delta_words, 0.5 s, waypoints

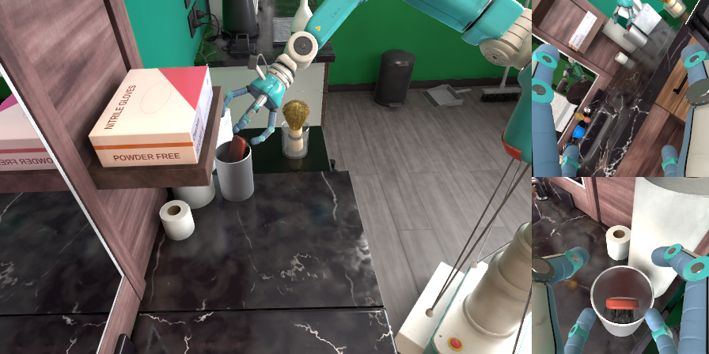R -78 428 632, -64 49 -59, -23 61 75, 76, tips 0 -45 123, 45 0 123, 0 44 123, -44 0 123. L 548 374 259, -89 12 43, 45 13 89, 126, tips 0 73 123, 73 0 123, 0 -73 123, -73 0 123. Camera 605, -3 68 74, 100 5 0

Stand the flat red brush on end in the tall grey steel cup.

R right 25 up 23 away 13 tipaway 0 open 8t500496500i504500500m500504500r496500500 L right 0
